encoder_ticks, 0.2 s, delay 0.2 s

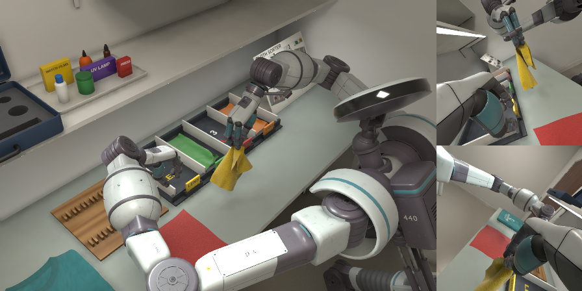R joints 125 30 -68 119 101 -64 1, 528 139 284, 0 15 -99, 0 99 15, 0, tips 21 49 153, 30 66 155, 6 62 153. L joints 119 74 -76 100 134 -75 -59, 650 338 176, -6 -22 -97, -11 97 -21, 27, tips 22 -34 153, 30 -80 154, 6 -83 154. Torso joints 310. Base. Camera -143 965 1131, 53 -57 -63, -72 -69 2
3475,2392,1276,3403,3202,1324,2059,0,21,49,153,30,66,155,6,62,153,3397,2886,1179,3185,3570,1197,1373,27,22,-34,153,30,-80,154,6,-83,154,310,0,0,2048

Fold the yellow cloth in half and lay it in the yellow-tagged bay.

3482,2402,1267,3409,3171,1331,2108,0,25,74,143,29,49,147,7,57,150,3390,2891,1157,3199,3613,1251,1493,32,21,-32,153,30,-84,154,6,-84,155,311,0,0,2048
